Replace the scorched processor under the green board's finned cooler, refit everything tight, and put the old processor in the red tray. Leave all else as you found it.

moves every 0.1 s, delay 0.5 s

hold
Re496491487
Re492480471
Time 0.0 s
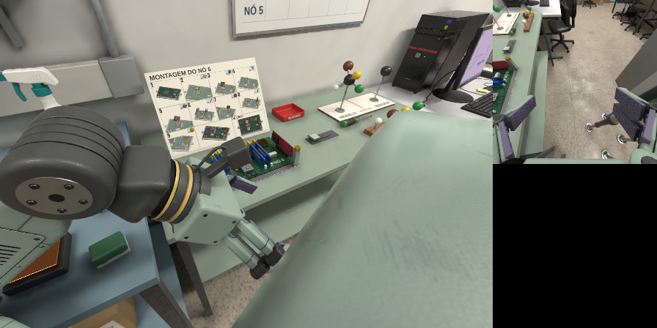C541 R512569294571566523533497406120e402588262 E449541

hold
Re494467455
Re496456443
Re501461451
Re505467459
Re508466460
Re509473469
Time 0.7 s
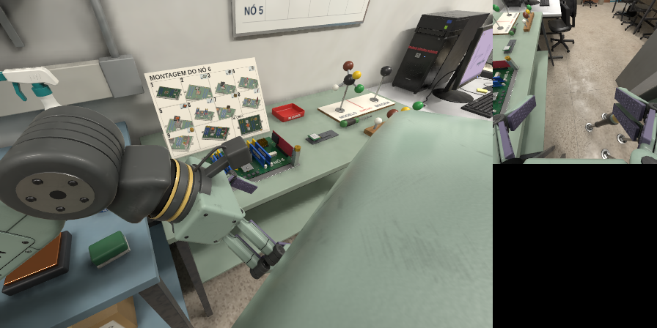C541 R512569294571566523533497405120e400583255 E449541

hold
hold
hold
R500498500e500496498
R500491500e501489498
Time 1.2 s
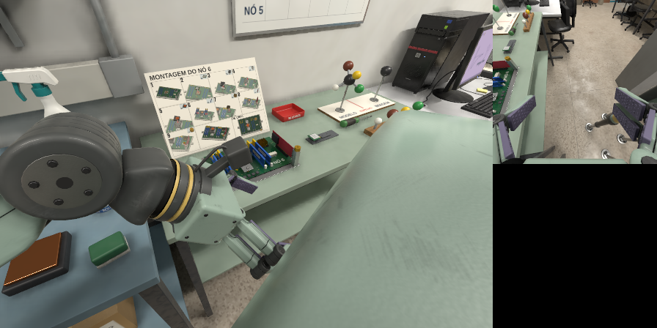C541 R512570294571566523533498406120e401562229 E449541

R500484500e500484499
R500481500e500481500
R500483500e500483500
R500491500e500490500
hold
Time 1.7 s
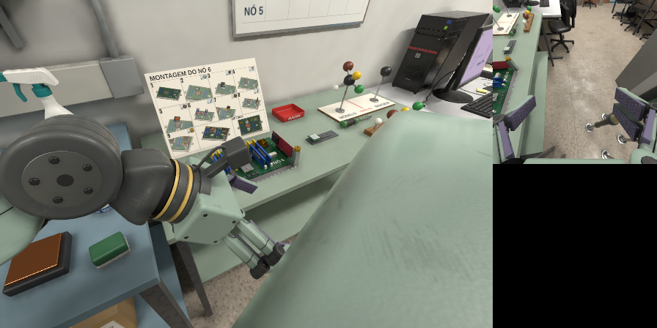C541 R512570294571566523533497406120e402559225 E449541

hold
hold
hold
hold
B500498499
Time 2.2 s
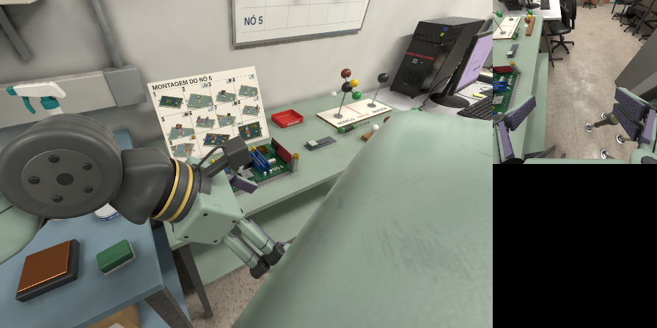C541 R512569294571566523533497406120e402558225 E449541

B500495498
B499492497
B499488496
B498485494
B498482493
B498480492
B498477491
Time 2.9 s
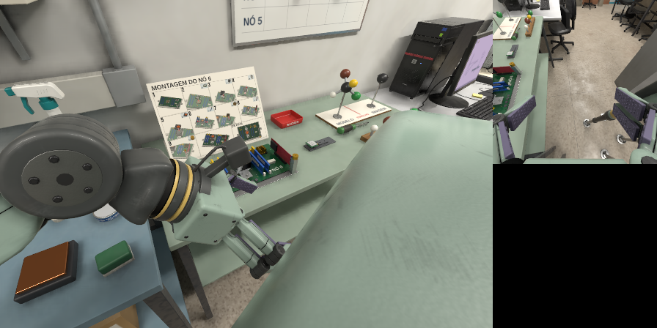C541 R512569294571566523533497406120e402558225 E449541

B498474490
B497471489
B497470488
B496467487
B496465486
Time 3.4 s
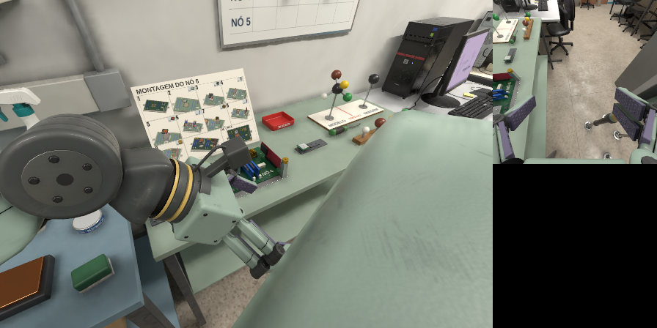C541 R512569294571566523533497406120e402558225 E449541

B496463485
B496461484
B496460484
B496458484
B496456483
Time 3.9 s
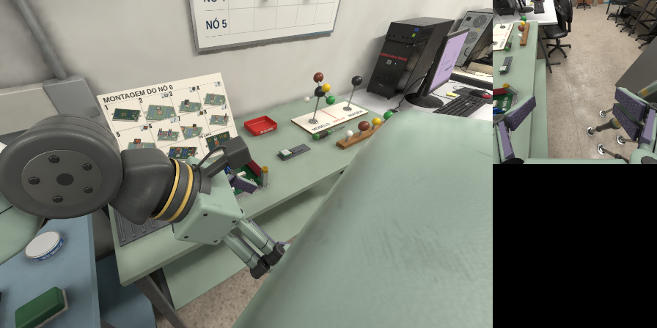C541 R512569294571566523533497406120e402558225 E449541

B496456483
B495456483
B495455482
B495454482
B495455482
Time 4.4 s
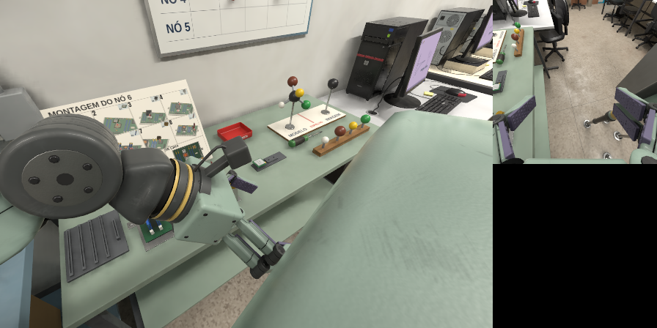C541 R512569294571566523533497406120e402558225 E449541

B495456483
B496456483
B496456483
B495456482
B495458483
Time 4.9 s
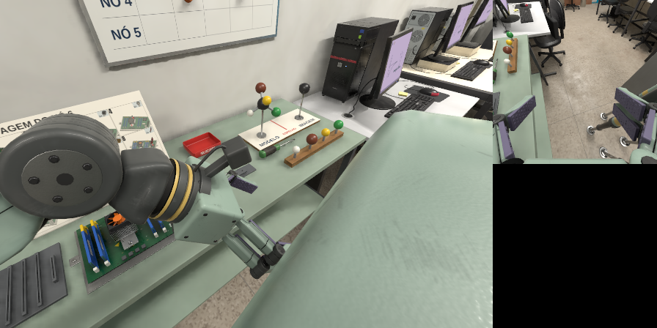C541 R512569294571566523533497406120e402558225 E449541

B496459484
B496460485
B496463485
B497465486
B497466487
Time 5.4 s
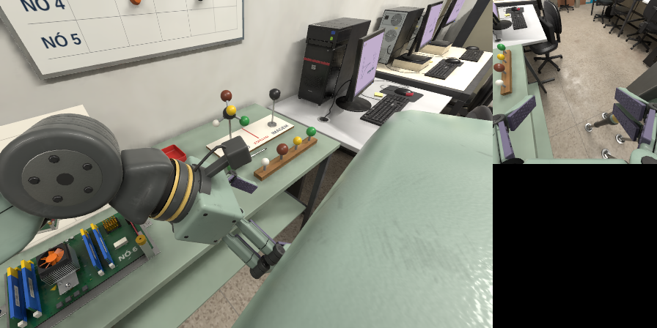C541 R512569294571566523533497406120e402558225 E449541

B497468488
B497470488
B497473489
B497475490
B498478492
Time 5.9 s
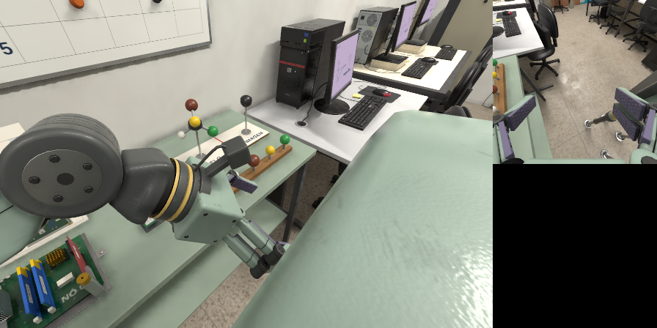C541 R512569294571566523533498406120e402558225 E449541

B498481493
B499485494
B499488495
B499491496
B499493497
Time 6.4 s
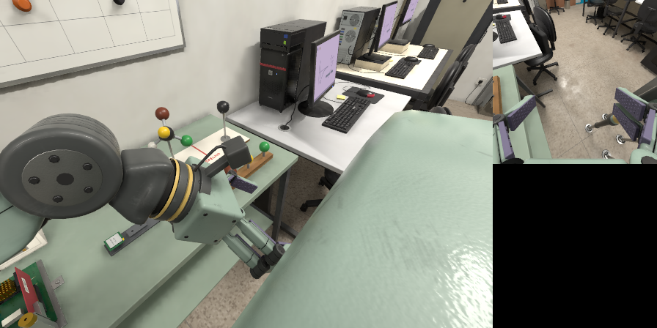C541 R512569294571566523533497406120e402558225 E449541

hold
hold
hold
E503500
E519501
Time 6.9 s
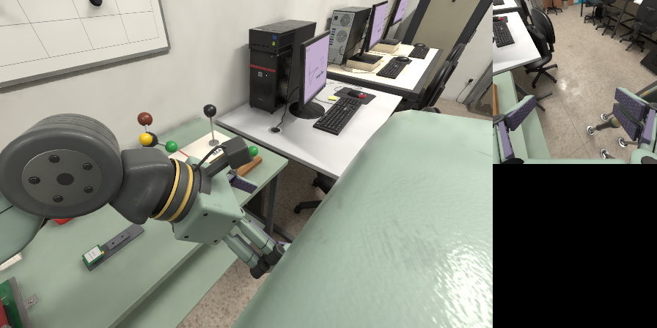C541 R512569294571566523533497406120e402558225 E449541

E547504
E581507
E611509
E632510
E639511
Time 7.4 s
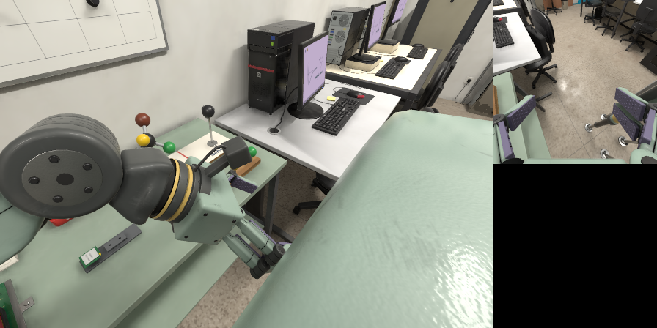C541 R512569294571566523533497406120e402558225 E449541

E635510
E615509
E584506
E549504
hold
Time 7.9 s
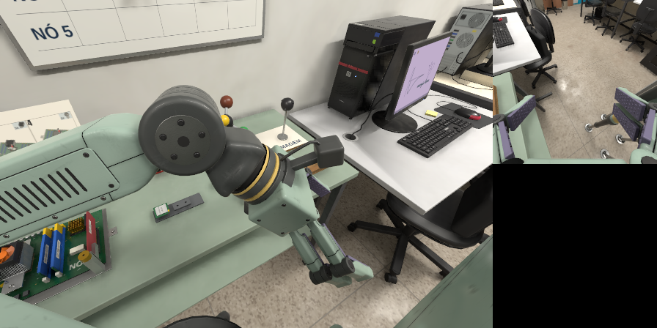C543 R539568284574566491490497400120e411557267 E474543

hold
hold
hold
hold
hold
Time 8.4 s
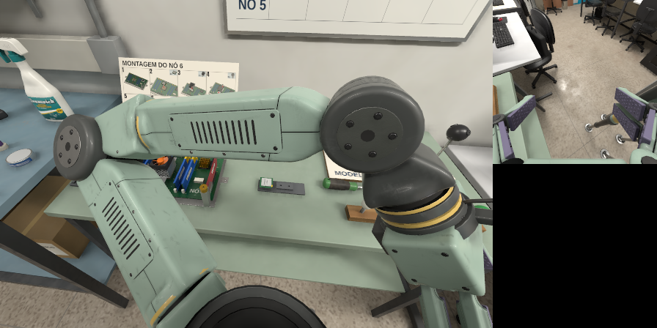C546 R565567255558566452438497422120e448556311 E507546

R501504510500499501460
R503508521501497502460
R504513535502494504460
R505516544503493505460
R506518549503492506460
R507519549503492505460
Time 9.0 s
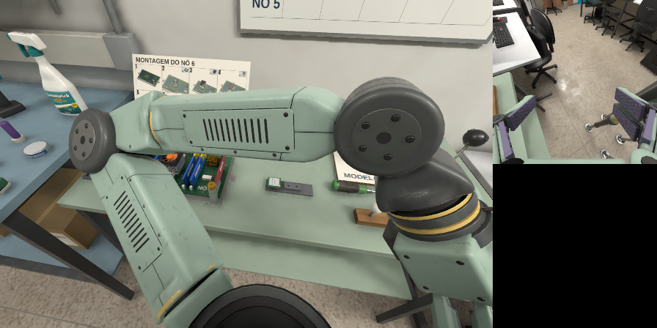C546 R566568254556566451436497423120e450556312 E509546

R506518549503491505460e499492496
R506518549503491505460e500490497
R506518549503491505500
R506519550504491505500
R506519550504491505500
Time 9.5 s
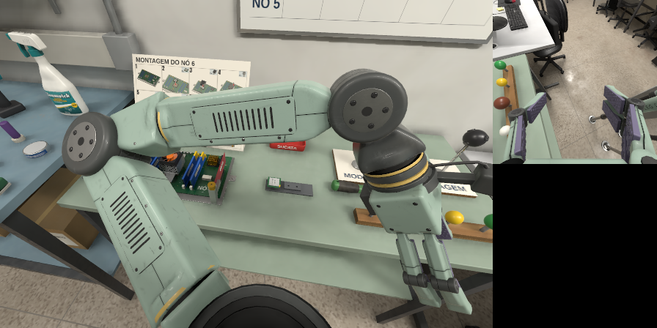C546 R568576275556572459445495417089e448558311 E509546

R506518549504491504500
R507518550504491504500
R507518550504491504500
R506517548503491504500
R506517547503491503500
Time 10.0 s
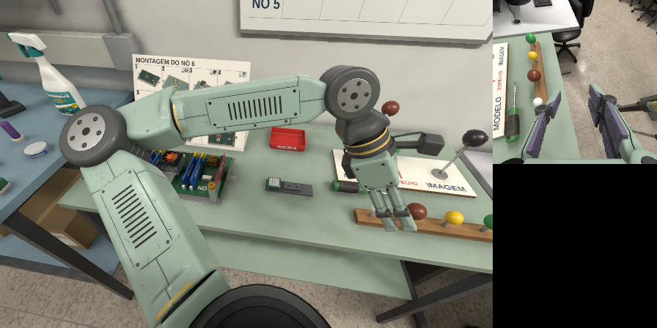C546 R572586302555579471459495409044e450555311 E509546

R505515542503492503500
R505512534503493502500
R504508523503495502500
R502504513502497501500
R501501507
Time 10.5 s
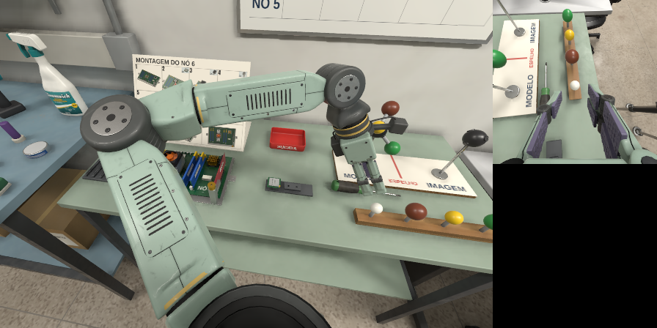C546 R575596328552584483474497403044e456554315 E509546

hold
hold
hold
hold
hold
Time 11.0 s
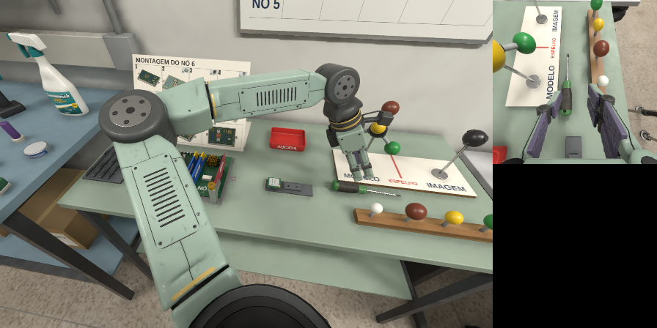C546 R577601342551586491483499401044e461553319 E509546

R501511503503500504497e505492500
R502524507506500507500e513488503
R503536510508499511500e520490507
R503542512509499512500e522504513
R502539508506500508500e515513512
R501533503e508514508
R499523501501499501500e503509504
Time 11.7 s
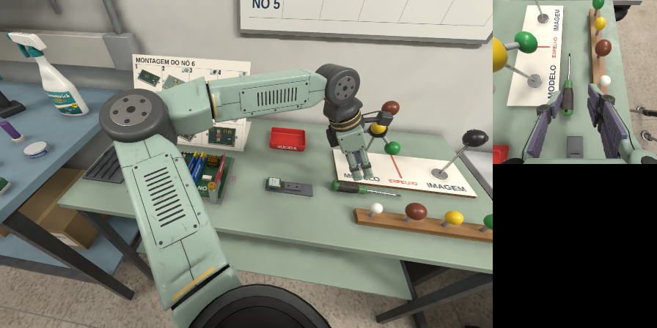C546 R577602343549587493483501401044e462552319 E509546

R499516500
R500508500
hold
hold
R500501500500500500460
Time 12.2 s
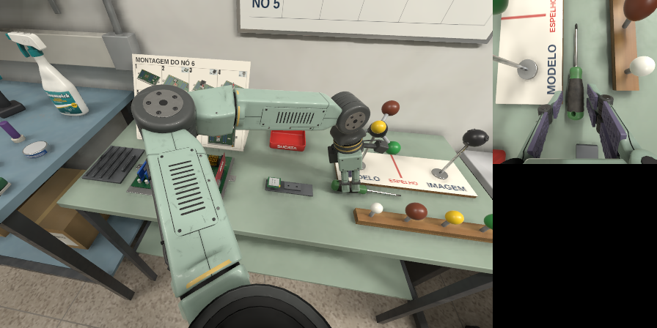C546 R579622347536593502483509402041e470554323 E509546

hold
hold
hold
hold
hold
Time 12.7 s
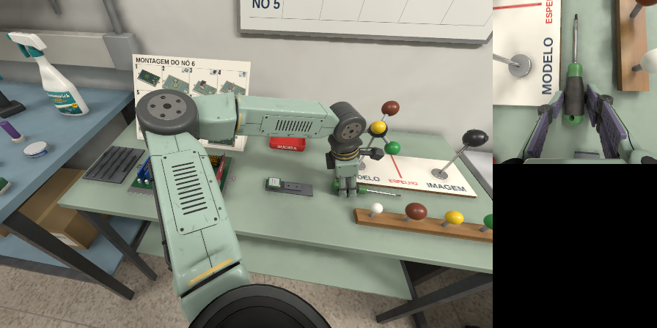C546 R579626347535594503484510402041e470556324 E509546

hold
hold
hold
hold
hold
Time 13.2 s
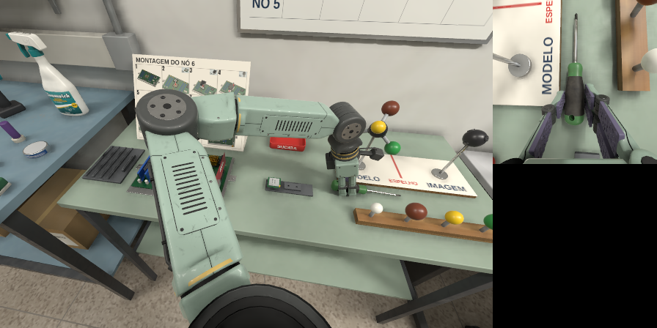C546 R578626347535594503484510402033e470556324 E509546

hold
R501500500
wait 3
R497491499
R494479498
R489464497
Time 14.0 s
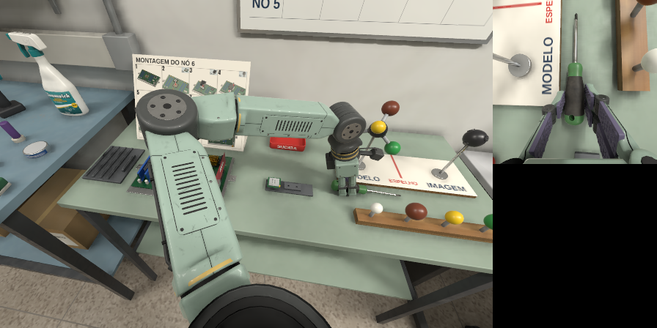C546 R579626347535594503484510402033e470556324 E509546

R486456496500501500500
R485456497502502502500e488492491
R485460499505502504500e491495493
R485470504508504506500e496495495
R484476507512506509500e500496498
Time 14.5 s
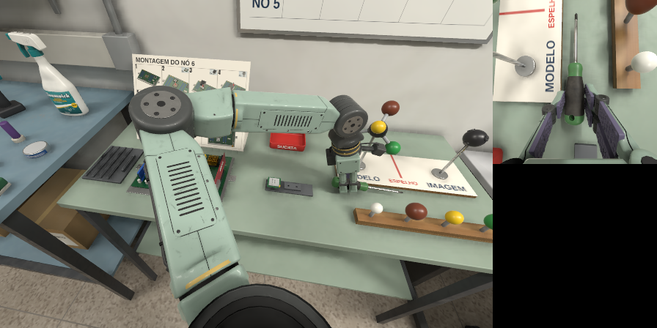C546 R577620346535594503484510402033e469554323 E509546

R484483510515507512500e503500502
R485488512516508513500e506497502
R485490513516508515500e507498503
R484490512516508516500e508494502
R484490512516508517500e509498504
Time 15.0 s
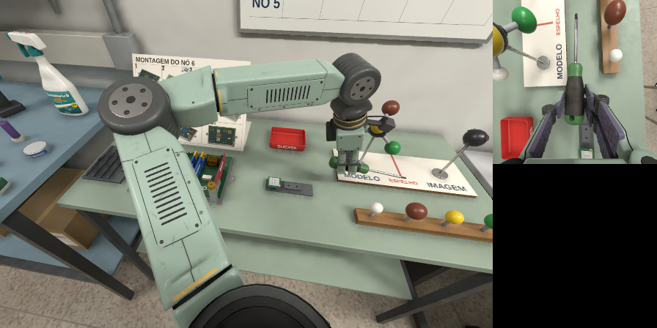C546 R568599346529595511477518404033e463548318 E509546

R485490512515508517500e509495503
R485491512514508518500e510487499
R485491513513507519500
R484491512512507519500e510483496
R484490512511506520500e509493501
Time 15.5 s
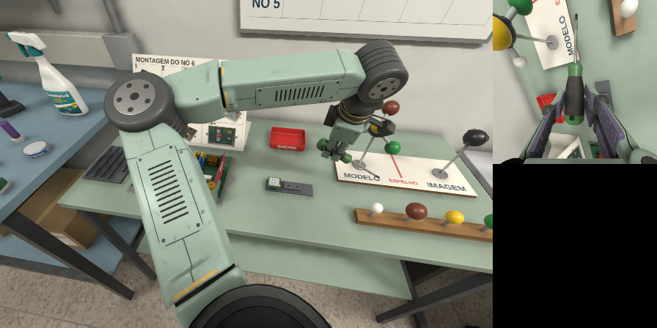C546 R560593353508593536457536417033e466547319 E509546

R485491512511505520500e510493501
R485491513511505521500e511486497
R485491512509505521500
R484491512509504521500e511490499
R485492512508503521500e510498503
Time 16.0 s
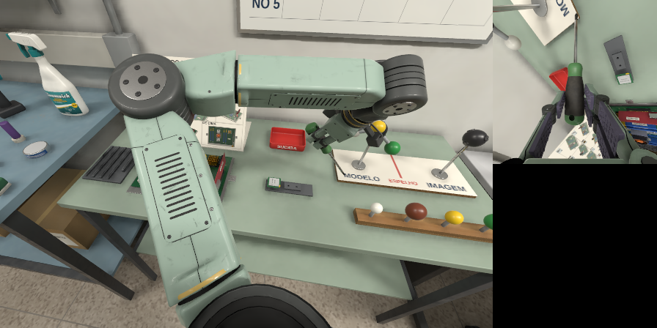C546 R551588359484580558434535434033e470540318 E509546

R485494512507502521500e511496501
R487499511506501518500
R491506508505501513500
R495513504503500508500
R498516501
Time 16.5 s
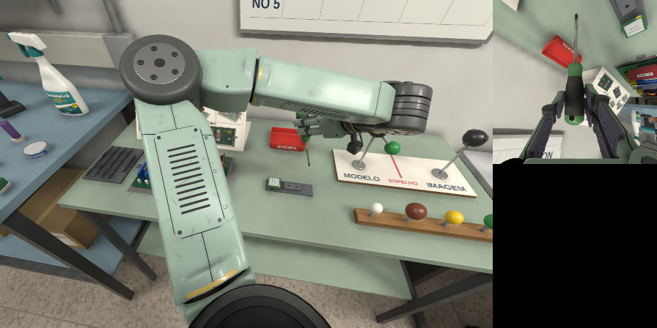C546 R543583366463557573418517446033e476535317 E509546

R500511500
hold
hold
hold
R500502500500500500507
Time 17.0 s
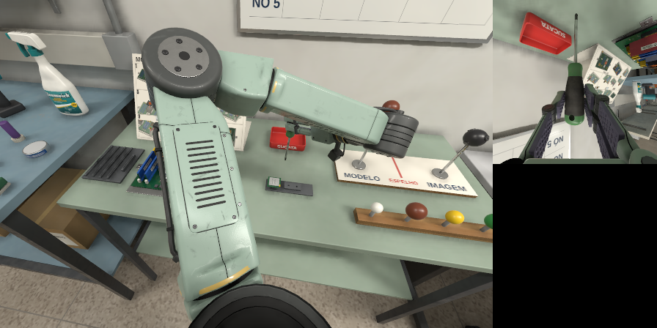C546 R538586371452539578415500447033e482533318 E509546

R500505500
R500508499
R500510499
R500509500
R500506501499500500500
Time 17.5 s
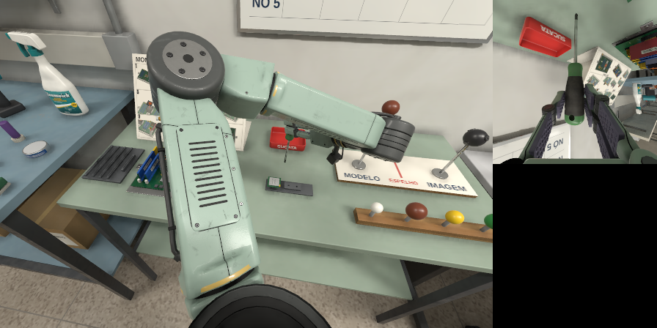C546 R538588371452540578415500447033e482534319 E509546

R500504501495501497500
R500504501492501495500
R499504501487500492500
R499503501484500490500
R499503502482500489500e477511498
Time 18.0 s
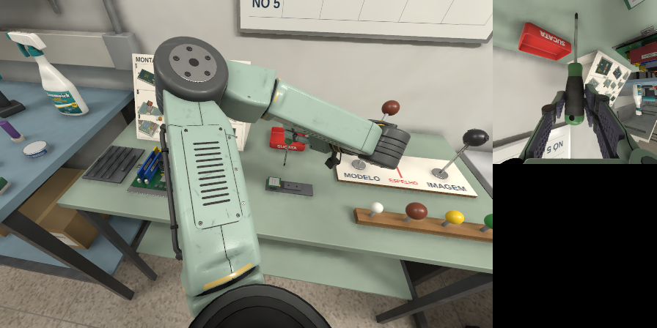C546 R538591371451539578415500447033e483536321 E509546

R499503502482500489500
R499503502482500489500
R499504502482501488500
R499504502483501488500
R498504502483500489500
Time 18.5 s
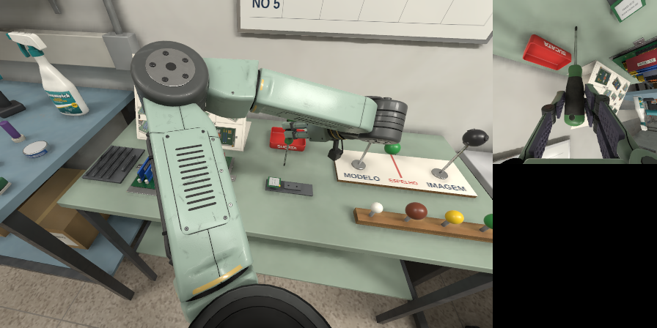C546 R538591371457558569415500447033e477537319 E509546

R498504503482500489500
R499504503482500489500
R499504502482501489500
R499505502483501489500
R498505503483500489500
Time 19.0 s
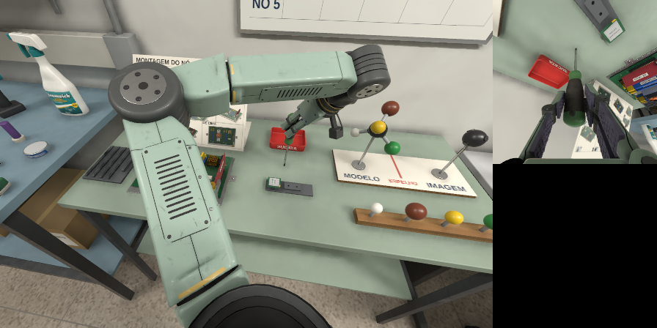C546 R537591372471584547415500448033e469543319 E509546

R499505503483500489500e499507502
R500505502486500491500e500503501
R500505501490500493490e499505501
R501505501495500495500
hold
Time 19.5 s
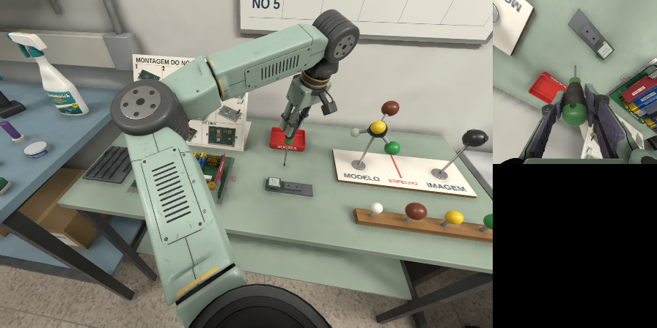C546 R536590373489598518415500448033e466550320 E509546

hold
hold
hold
R501493500500501499500
R501479500500502499500
